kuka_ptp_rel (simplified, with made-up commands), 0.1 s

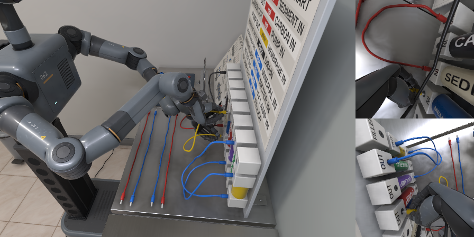R joints 62 42 -51 94 54 -71 -161, 733 -54 276, 79 54 -29, -14 -30 -94, 4, tips 15 36 123, 24 55 125, 6 57 126, -13 47 120. L joints 60 30 -74 74 41 -52 -147, 744 29 74, 83 -45 -34, 18 -36 91, 1, tips 13 -39 123, 25 -59 126, 6 -55 125, -13 -48 121. Torso joints 768. Base. Camera 663 -667 791, -10 74 -67, 99 10 -3

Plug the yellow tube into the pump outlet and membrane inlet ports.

R: PTP_REL {A1 0.11, A2 -0.05, A3 0.01, A4 -0.26, A5 0.10, A6 0.06, A7 -0.16}
R: GRIP(0.0)
L: PTP_REL {A1 0.00, A2 0.02, A3 0.00, A4 0.08, A5 -0.05, A6 -0.05, A7 0.05}
L: GRIP(0.0)
